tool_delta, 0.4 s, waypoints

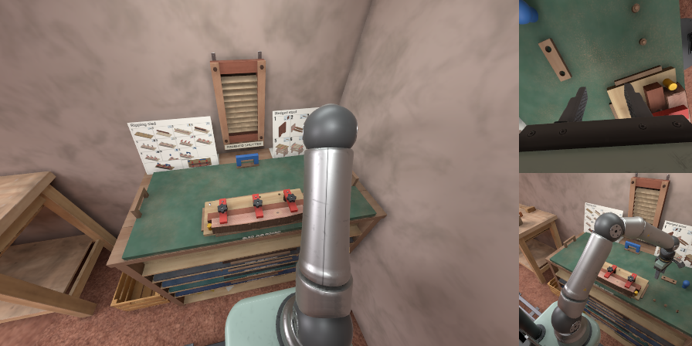R 263 564 591, 0 100 0, -9 0 -100, 55. Base. Camera 719, 0 69 72, 100 0 0

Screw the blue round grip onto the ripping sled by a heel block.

R537459501500500437500
